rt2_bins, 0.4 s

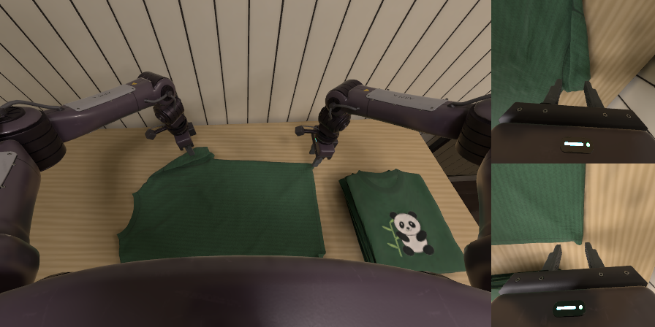R 549 -256 92, 0 1 -100, 100 0 0, 46. L 591 211 102, 8 -4 -100, 92 38 6, 43. Base. Head 0 58. Camera 127 0 735, 53 0 -85, 0 -100 0

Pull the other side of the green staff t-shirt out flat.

0 142 128 123 128 128 128 149 150 124 125 124 126 141 162 128 128 128 128 128
